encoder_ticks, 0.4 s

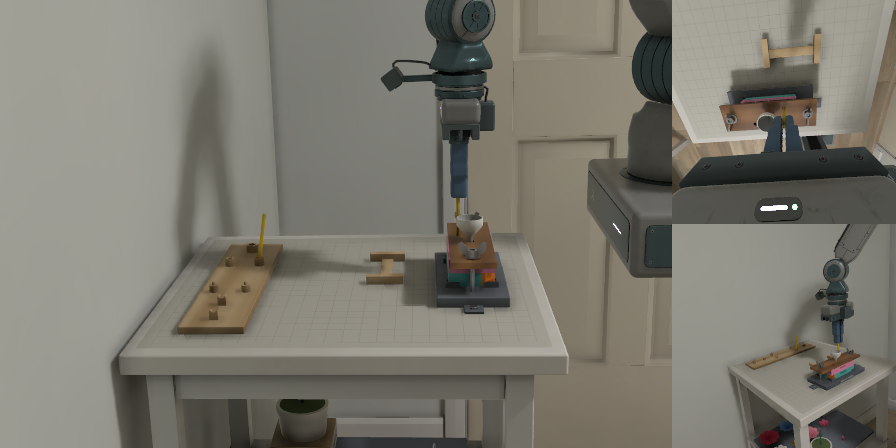R joints -27 16 2 129 -1 35 30, 389 182 943, 1 1 -100, 0 -100 -1, 4. Torso joints 525. Base. Camera 439 1438 1242, 9 -96 -26, -100 -8 -4
1740,2228,2070,3514,2038,2442,2384,4,525,0,0,2048

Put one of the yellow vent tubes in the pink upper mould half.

1739,2242,2070,3518,2037,2423,2386,6,525,0,0,2048
